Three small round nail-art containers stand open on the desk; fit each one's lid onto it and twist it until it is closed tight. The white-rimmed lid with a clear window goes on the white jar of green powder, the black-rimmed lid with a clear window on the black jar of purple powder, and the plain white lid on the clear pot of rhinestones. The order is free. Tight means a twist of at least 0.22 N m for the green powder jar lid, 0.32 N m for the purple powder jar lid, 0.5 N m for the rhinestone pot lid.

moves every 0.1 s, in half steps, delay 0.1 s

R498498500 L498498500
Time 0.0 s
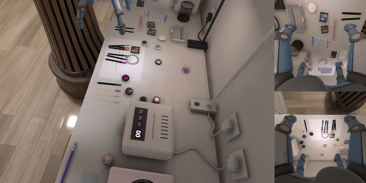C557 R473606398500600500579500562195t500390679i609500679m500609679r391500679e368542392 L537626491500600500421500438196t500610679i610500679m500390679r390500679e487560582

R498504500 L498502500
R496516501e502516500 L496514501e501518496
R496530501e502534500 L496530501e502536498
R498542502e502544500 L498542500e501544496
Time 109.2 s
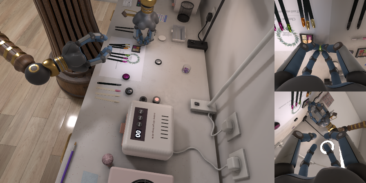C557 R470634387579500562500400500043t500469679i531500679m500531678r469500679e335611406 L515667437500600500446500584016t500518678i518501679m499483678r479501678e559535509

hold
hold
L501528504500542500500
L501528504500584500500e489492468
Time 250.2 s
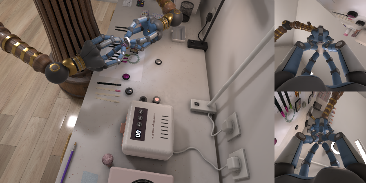C557 R486636390579501562521406475022t500480676i522498677m502522676r477502676e345609401 L497636399422502438525592471026t500523677i523497676m496477676r474502678e510617538

hold
hold
Li490503496m504510496
L451498480i491503497m504509496r511498495
Lt500494497
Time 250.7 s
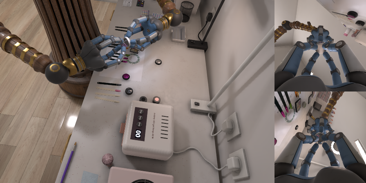C557 R486636390578501562521406475022t500480676i522498677m502522676r477502676e345609401 L497636399422502438526592471026t500523677i523497676m496477676r474502678e511617538

Li492503497m504508497
Lt500494498r510498496
hold
Lt500494498
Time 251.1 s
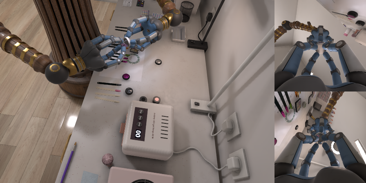C557 R486636390578501562521406475022t500480676i522498677m502522676r477502676e345609401 L497636399422502438526592471027t500523677i523498676m496477676r474502678e511617538

hold
R532500542502496502500 L451498482496504501500
R532500542505496503500 L451498480494504499500
R532500542509498504500 L451498480491506498500
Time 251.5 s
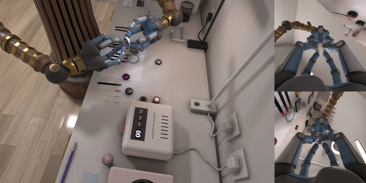C557 R486636390578502562522406475022t500480676i522498677m502522676r477502676e345609401 L497636399422502438526592470027t500523677i523498676m496477676r474502678e511617538

R532500542510498506500 L451498480491506496500
R532500542510496506500 L451498480489504494500
R532500542510496506500 L449498480489504494500
hold
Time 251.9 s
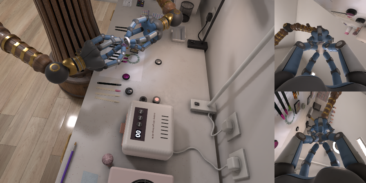C557 R486636390578502562526408470022t500480676i522496677m505521676r477503676e345608400 L497636399422502438529589465026t500523677i523497676m495477676r473502678e511617538

R532500542504498501500
hold
hold
R532500542504496501500 L449498480496504501500
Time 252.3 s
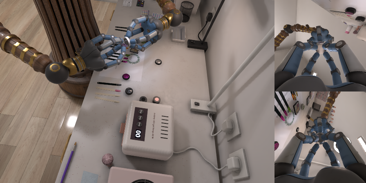C557 R486636390578502562527409468022t500480676i522496677m505521676r478504676e345608400 L497636399422502438531588464026t500523677i522497675m495477676r473503678e510617537

R532500542507496503500 L449498480494504499500
R534500542507498505500 L448500478491504498500
R534500542507498505500 L448500478491504496500
R532498542509496504500 L448500478491504496500
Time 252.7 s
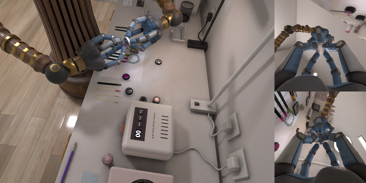C557 R486636390578502562529411466022t500480676i522496677m506521675r478504676e345608400 L497636399422502438532587462026t500523677i522496675m494478676r473503678e510617537

R532498544509496504500 L449498480491504498500
L449500480
hold
hold
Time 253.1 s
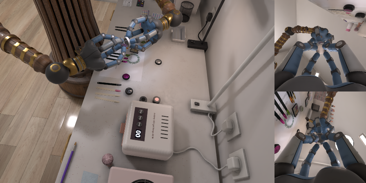C557 R486636390578502563532413463022t500480676i522495677m506522676r477505676e345608399 L497636399422501438534584459026t500523677i521496675m494478676r473503678e509618537

hold
hold
R534500542502498498500e523506501 L449500480500504502500
R532500542499498494500e523506503 L449500480503504503500
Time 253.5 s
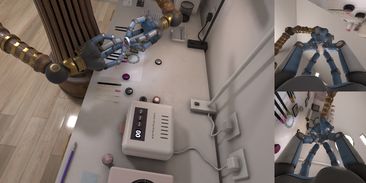C557 R486636390578502563532413463022t500480676i522495677m506522676r477505676e345608399 L497636399422501438534584459026t500523677i521496675m494478676r473503678e509618537

R532498542494498493500 L451498480506504507500
R531498540492498491500 L451498480508504509500
R529498541492498490500 L451498482508504510500
R529500541491498488500 L451500482509504512500e498500482
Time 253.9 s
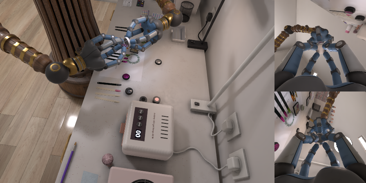C557 R486636390578502563528410468022t500480676i521497676m503522676r476504677e345607399 L497636399422502438531588463026t500523677i522497675m495478676r473502678e510617537

R531500540492498490500 L451500482508504510500
R531498538494498493500 L451498482506504507500
hold
hold
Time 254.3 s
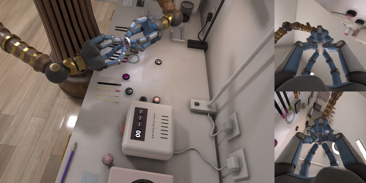C557 R486636391578502562524406474023t500479676i520499676m500522676r474502677e344609401 L497636399422502438527591469027t500523677i523497676m497477676r474501678e511617538

hold
hold
L452500484499504506500
R528500537499498494500 L453500483501504506500
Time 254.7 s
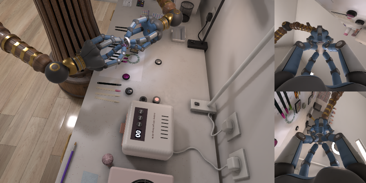C557 R486636390578502562523406474023t500479676i520499676m500522676r474502677e344609401 L497636399422502438527591469027t500523677i523497676m497477676r474501678e511617538

R524500534 L456498485501504506500
R521498530499498494500 L459498488502504508500
R520498528496498493500 L463498490504504507500
R518498525496500493500 L468498493504504507500
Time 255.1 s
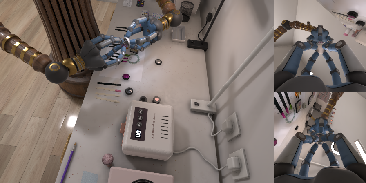C557 R485636391578502562522406475023t500480676i520500676m500522676r474502678e344609401 L497636399422501438525592471027t500523677i524498676m498477677r474500678e511617538

R515498521499500494500 L470498492
R514498519499500494500 L472498494501502506500
hold
hold
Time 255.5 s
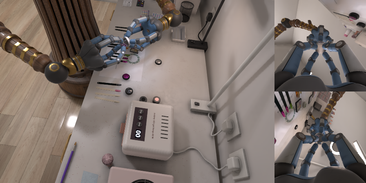C557 R485636391578501562519404477023t500480676i520501676m499522677r475501678e344610403 L497636400422501438522594473027t500523677i524498677m499477677r475500678e510617538

R514500519500498498500
hold
hold
R516498519
